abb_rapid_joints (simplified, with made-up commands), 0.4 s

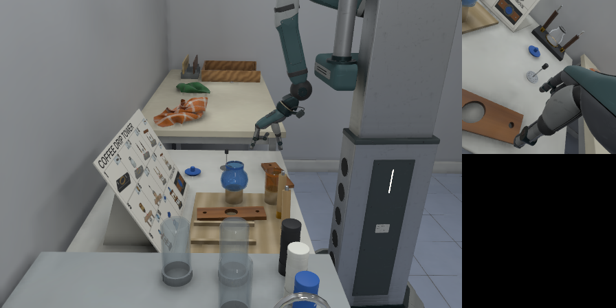R joints -84 62 135 -53 0, 81 365 85, 0 0 -100, 10 99 0, 62, tips 15 -6 125, 15 98 126, 6 44 75. Torso joints 753. Base. Camera -1268 597 600, 93 -7 -37, -7 -100 2
MoveAbsJ [-84.3,61.8,134.6,-53.2,0.0], v10, fine, tool0;
g_MoveTo 61.9;
Set_thumb [14.9,-5.9,124.7];
Set_index [15.1,98.3,126.0];
Set_middle [6.3,43.6,74.6];
Set_torso [753.0];
Set_base [0.0,0.0,0.0];

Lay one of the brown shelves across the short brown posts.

MoveAbsJ [-96.0,66.3,134.4,-57.9,0.2], v200, fine, tool0;
g_MoveTo 61.7;
Set_thumb [14.9,-6.0,124.7];
Set_index [15.0,100.7,125.3];
Set_middle [6.2,43.6,74.7];
Set_base [0.2,0.0,0.0];
